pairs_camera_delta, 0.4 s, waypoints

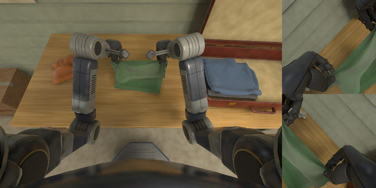R 87 -156 609, -2 38 93, -26 -90 36, 3, tips 14 37 124, 18 55 126, 4 57 125, -13 50 122, -28 51 110. L -107 -157 606, 2 38 92, -25 90 -36, 3, tips 18 -38 123, 25 -56 126, 4 -55 124, -13 -49 122, -27 -51 109. Base. Head 0 63. Camera 1496, 0 -45 -89

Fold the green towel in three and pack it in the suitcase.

R: position x=-1 y=-12 z=-28 rotation rx=+0.0 ry=+0.2 rz=+0.4 grip=-3 thumb thumb_x=+4 thumb_y=+30 thumb_z=-14 index index_x=+2 index_y=-20 index_z=-8 middle middle_x=+1 middle_y=-8 middle_z=-4 ring ring_x=+0 ring_y=-1 ring_z=+0 little little_x=+0 little_y=+0 little_z=+0 | L: position x=-2 y=-15 z=-26 rotation rx=-0.1 ry=+0.2 rz=+0.5 grip=-3 thumb thumb_x=+0 thumb_y=-25 thumb_z=-11 index index_x=-5 index_y=+18 index_z=-8 middle middle_x=+0 middle_y=+6 middle_z=-3 ring ring_x=+0 ring_y=+0 ring_z=+0 little little_x=+0 little_y=+0 little_z=+0 | base forward=+0 left=+0 turn_left=+0.0
